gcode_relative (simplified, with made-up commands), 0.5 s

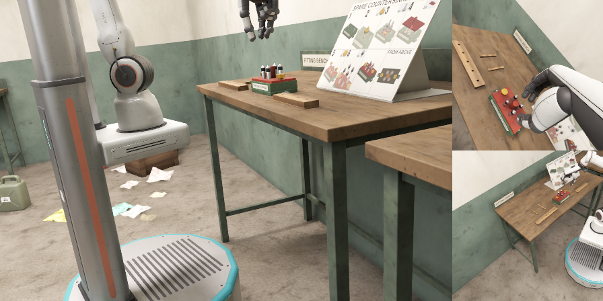R 458 -167 1066, 5 0 -100, 97 24 5, 41, tips 22 35 177, 33 97 178, 9 98 177, -14 58 93, -30 56 84. Base. Camera -375 -1227 1058, 50 82 -28, 83 -55 -11

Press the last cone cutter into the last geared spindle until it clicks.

M2
